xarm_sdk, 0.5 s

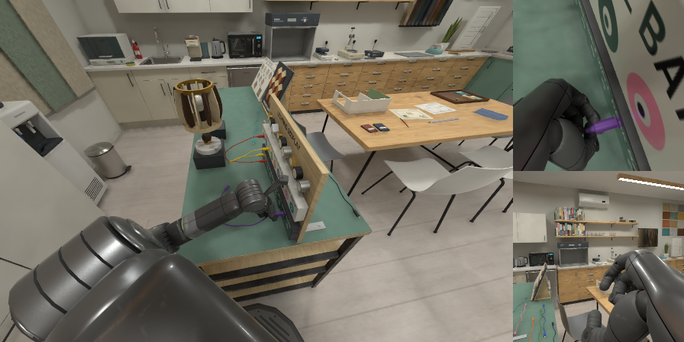R 384 -331 453, 38 79 -49, 78 1 62, 15, tips 17 25 107, 17 68 108, 6 43 75, -10 40 66, -22 39 60. L 378 177 45, 8 -58 -81, -61 -67 42, 0, tips 11 -51 104, 20 -46 107, 7 -45 62, -10 -43 55, -22 -42 51. Base. Head 35 44. Camera 59 49 609, 59 41 -69, 57 -82 0
right.set_servo_cartesian([384.0, -330.6, 453.2, 128.2, -37.9, 128.7])
right.set_gripper_position(137)
right.move_thumb(17.2, 25.5, 106.5)
right.move_index(17.2, 68.5, 107.6)
right.move_middle(6.4, 43.4, 74.7)
right.move_ring(-9.8, 40.2, 66.2)
right.move_little(-21.7, 39.1, 59.8)
left.set_servo_cartesian([378.0, 177.1, 44.9, 152.9, -24.0, -30.7])
left.set_gripper_position(0)
left.move_thumb(10.9, -51.3, 103.7)
left.move_index(19.9, -46.4, 106.9)
left.move_middle(7.0, -45.0, 61.8)
left.move_ring(-9.9, -43.2, 55.5)
left.move_little(-22.3, -41.6, 50.6)
base.move(0.0, 0.0, 0.0)
head.move(34.8, 43.6)

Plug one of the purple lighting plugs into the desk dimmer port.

right.set_servo_cartesian([384.6, -332.4, 452.4, 128.2, -37.9, 128.7])
right.set_gripper_position(135)
right.move_thumb(17.3, 25.4, 106.5)
right.move_index(17.2, 68.6, 107.7)
right.move_middle(6.2, 43.6, 75.2)
right.move_ring(-9.9, 40.3, 66.7)
right.move_little(-21.3, 39.0, 59.0)
left.set_servo_cartesian([378.0, 178.7, 47.1, 153.3, -24.2, -31.6])
left.move_thumb(21.6, -68.1, 87.8)
left.move_index(25.8, -26.6, 86.3)
left.move_middle(6.8, -45.0, 62.5)
left.move_ring(-10.8, -44.0, 55.4)
left.move_little(-21.6, -41.7, 51.3)
base.move(0.1, -0.2, 0.0)
head.move(34.8, 43.5)
